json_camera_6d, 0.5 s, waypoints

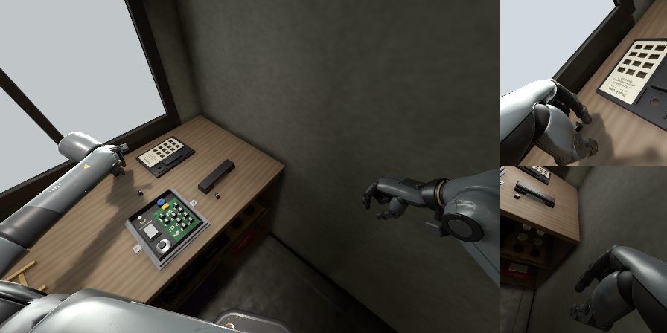R 322 109 502, 0 67 75, -40 -68 61, 7, tips 17 30 124, 25 63 125, 6 44 75, -13 40 67. L -481 5 729, 1 66 75, 48 65 -58, 11, tips 17 -27 124, 25 -66 125, 6 -44 75, -13 -40 67. Base. Head 11 48. Camera 642, 0 -67 -75
{"right": {"position": [0.322, 0.109, 0.502], "rotation": [-0.917, 0.299, -0.264, -0.398, -0.684, 0.611], "gripper": 0.007, "thumb": [0.017, 0.030, 0.124], "index": [0.025, 0.063, 0.125], "middle": [0.006, 0.044, 0.075], "ring": [-0.013, 0.040, 0.067]}, "left": {"position": [-0.481, 0.005, 0.729], "rotation": [0.877, -0.367, 0.311, 0.481, 0.655, -0.583], "gripper": 0.011, "thumb": [0.017, -0.027, 0.124], "index": [0.025, -0.066, 0.125], "middle": [0.006, -0.044, 0.075], "ring": [-0.013, -0.040, 0.067]}, "base": [0.000, 0.000, 0.000], "head": [0.200, 0.843]}

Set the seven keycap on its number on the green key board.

{"right": {"position": [0.322, 0.109, 0.503], "rotation": [-0.918, 0.297, -0.264, -0.397, -0.683, 0.613], "gripper": 0.008, "thumb": [0.017, 0.030, 0.124], "index": [0.025, 0.064, 0.125], "middle": [0.006, 0.044, 0.075], "ring": [-0.013, 0.040, 0.066]}, "left": {"position": [-0.561, -0.009, 0.769], "rotation": [0.456, -0.667, 0.589, 0.890, 0.341, -0.303], "gripper": 0.011, "thumb": [0.017, -0.028, 0.124], "index": [0.025, -0.065, 0.125], "middle": [0.006, -0.044, 0.075], "ring": [-0.013, -0.040, 0.067]}, "base": [0.000, 0.000, 0.000], "head": [0.200, 0.843]}
